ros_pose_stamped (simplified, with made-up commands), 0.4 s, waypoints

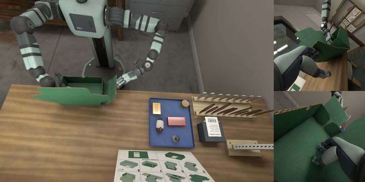R 551 18 834, 0 1 -100, 3 100 1, 27, tips 13 22 103, 17 61 104, 4 63 104, -10 66 102. L 463 286 900, 35 -46 -82, -49 65 -58, 58, tips 12 -4 105, 18 -75 106, 3 -74 106, -10 -75 102. Base. Camera 857 368 1687, -41 3 -91, -9 99 7
right_pose: {position: {x: 0.5509, y: 0.0183, z: 0.8339}, orientation: {x: 0.013, y: 1.000, z: 0.005, w: 0.000}}
right_gripper: {position: 0.0273}
right_thumb: {thumb_x: 0.0135, thumb_y: 0.0223, thumb_z: 0.1030}
right_index: {index_x: 0.0173, index_y: 0.0614, index_z: 0.1044}
right_middle: {middle_x: 0.0037, middle_y: 0.0631, middle_z: 0.1044}
right_ring: {ring_x: -0.0101, ring_y: 0.0657, ring_z: 0.1017}
left_pose: {position: {x: 0.4632, y: 0.2865, z: 0.9002}, orientation: {x: -0.302, y: 0.904, z: -0.287, w: 0.095}}
left_gripper: {position: 0.0581}
left_thumb: {thumb_x: 0.0121, thumb_y: -0.0039, thumb_z: 0.1047}
left_index: {index_x: 0.0181, index_y: -0.0748, index_z: 0.1055}
left_middle: {middle_x: 0.0032, middle_y: -0.0744, middle_z: 0.1056}
left_ring: {ring_x: -0.0104, ring_y: -0.0753, ring_z: 0.1020}
base: {forward: 0.0000, left: 0.0000, turn_left: 0.000}

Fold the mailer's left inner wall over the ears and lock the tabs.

right_pose: {position: {x: 0.5489, y: 0.0145, z: 0.8164}, orientation: {x: 0.014, y: 1.000, z: -0.001, w: -0.007}}
right_gripper: {position: 0.0385}
right_thumb: {thumb_x: 0.0126, thumb_y: 0.0137, thumb_z: 0.1046}
right_index: {index_x: 0.0174, index_y: 0.0652, index_z: 0.1053}
right_middle: {middle_x: 0.0036, middle_y: 0.0643, middle_z: 0.1049}
left_pose: {position: {x: 0.4994, y: 0.2625, z: 0.9243}, orientation: {x: -0.167, y: 0.947, z: -0.269, w: 0.050}}
left_gripper: {position: 0.0582}
left_thumb: {thumb_x: 0.0122, thumb_y: -0.0040, thumb_z: 0.1047}
left_index: {index_x: 0.0174, index_y: -0.0747, index_z: 0.1055}
left_middle: {middle_x: 0.0033, middle_y: -0.0749, middle_z: 0.1056}
left_ring: {ring_x: -0.0108, ring_y: -0.0748, ring_z: 0.1020}
base: {forward: -0.0001, left: 0.0000, turn_left: 0.000}
